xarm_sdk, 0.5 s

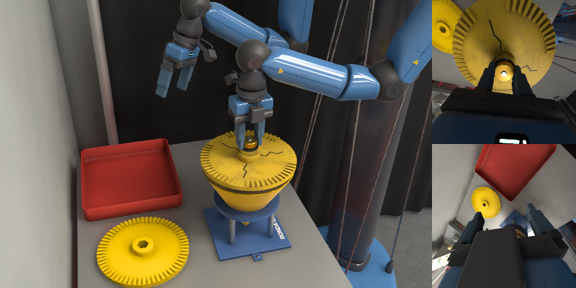R 396 -381 359, 28 -15 -95, -95 -20 -25, 94. L 394 -122 299, 0 0 -100, -86 51 0, 37. Base. Camera 1176 433 941, -63 -53 -56, -65 76 0
right.set_servo_cartesian([395.6, -380.5, 359.1, -165.1, -11.5, -80.8])
right.set_gripper_position(850)
left.set_servo_cartesian([393.6, -122.4, 299.4, -180.0, 0.0, -120.9])
left.set_gripper_position(337)
base.move(0.0, 0.0, 0.0)

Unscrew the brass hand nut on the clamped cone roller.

right.set_servo_cartesian([395.3, -380.2, 359.3, -165.1, -11.5, -80.8])
left.set_servo_cartesian([393.4, -121.8, 299.2, -180.0, -0.1, -65.9])
left.set_gripper_position(235)
